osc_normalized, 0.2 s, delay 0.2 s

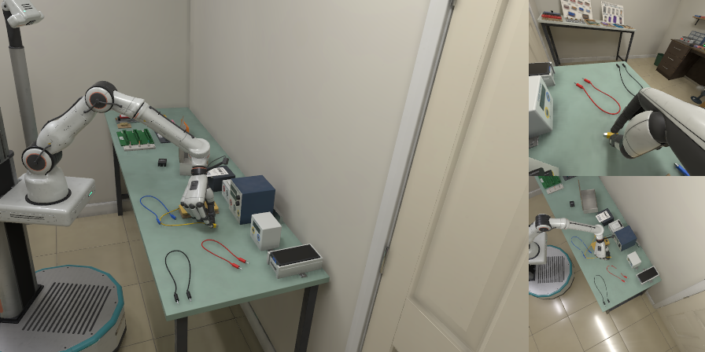R 742 -93 40, 39 -3 -92, -33 -94 -11, 0, tips 18 55 176, 23 77 178, 9 63 90, -14 59 81, -29 54 76. Base. Camera 886 -1509 962, 3 90 -44, 100 1 9

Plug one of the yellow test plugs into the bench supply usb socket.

[0.005, -0.005, 0.026, 0.050, -0.007, 0.020, 1.00, 0.000, 0.000, 0.000, 0.000, 0.000, 0.000, 0.000, 0.000, 0.000, 0.000, 0.000, 0.000, 0.000, 0.000, 0.000, 0.000, 0.000, 0.000]
